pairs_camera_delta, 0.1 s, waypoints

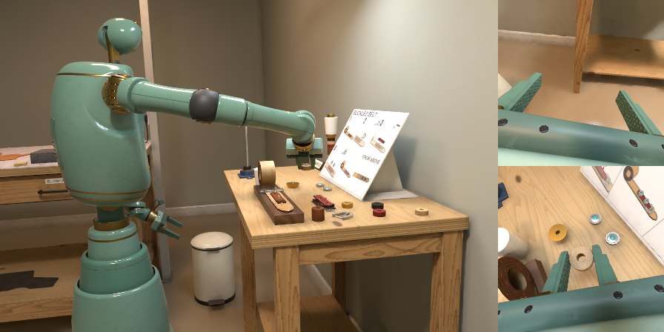R 191 -3 1359, 18 55 81, 98 -1 -21, 33. L -323 296 1867, 86 47 20, 6 28 -96, 110. Base. Camera 1201, -4 -98 -17

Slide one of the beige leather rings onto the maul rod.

R: position x=-37 y=-89 z=+36 rotation rx=+0.1 ry=+0.5 rz=+0.2 grip=-11 | L: position x=+0 y=-1 z=+0 | base forward=+0 left=+1 turn_left=-0.1
